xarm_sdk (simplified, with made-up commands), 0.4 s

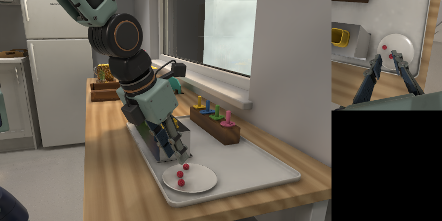R 386 -277 74, 47 6 -88, 10 -99 -1, 30. Camera 64 -686 323, 57 77 -29, 81 -59 -1
arm.set_servo_cartesian([385.7, -277.1, 73.6, -179.2, -28.6, 5.6])
arm.set_gripper_position(184)

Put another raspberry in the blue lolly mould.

arm.set_servo_cartesian([382.9, -281.3, 61.2, -179.2, -28.2, 6.1])
